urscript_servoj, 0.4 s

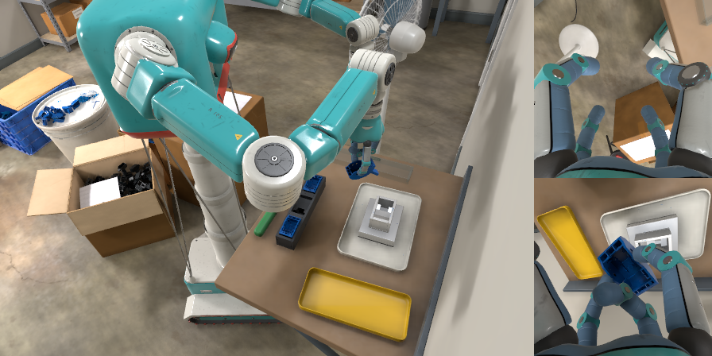R joints 56 53 -50 104 75 -107 49, 438 -286 234, -6 -14 -99, 99 11 -7, 71, tips 0 -102 103, 23 0 125, 0 -17 79, -22 0 125. L joints 60 27 -61 76 -115 87 -46, 502 119 126, 1 -3 -100, -21 -98 3, 64, tips 0 39 123, 39 0 123, 0 -39 123, -39 0 123. Torso joints 613. Base. Camera 310 -866 813, -9 69 -72, 99 3 -10
servoj([0.9747, 0.9304, -0.8734, 1.8185, 1.3006, -1.8639, 0.8559]) # right
rq_move(111) # right
set_thumb([0.000, -0.102, 0.103]) # right
set_index([0.023, 0.000, 0.125]) # right
set_middle([0.000, -0.017, 0.079]) # right
set_ring([-0.022, 0.000, 0.125]) # right
servoj([1.0441, 0.4664, -1.0595, 1.3270, -2.0118, 1.5159, -0.8082]) # left
rq_move(126) # left
set_thumb([0.000, 0.039, 0.123]) # left
set_index([0.039, 0.000, 0.123]) # left
set_middle([0.000, -0.039, 0.123]) # left
set_ring([-0.039, 0.000, 0.123]) # left
set_torso([0.613])
set_base([0.000, 0.000, 0.0000])

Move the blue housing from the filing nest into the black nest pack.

servoj([0.8071, 1.0296, -0.6993, 2.0423, 1.3410, -1.7866, 1.4661]) # right
rq_move(110) # right
set_thumb([0.000, -0.102, 0.102]) # right
set_index([0.011, 0.000, 0.122]) # right
set_middle([0.000, -0.017, 0.080]) # right
set_ring([-0.011, 0.000, 0.122]) # right
servoj([1.0441, 0.4668, -1.0595, 1.3281, -2.0123, 1.5160, -0.8076]) # left
rq_move(125) # left
set_index([0.038, 0.000, 0.123]) # left
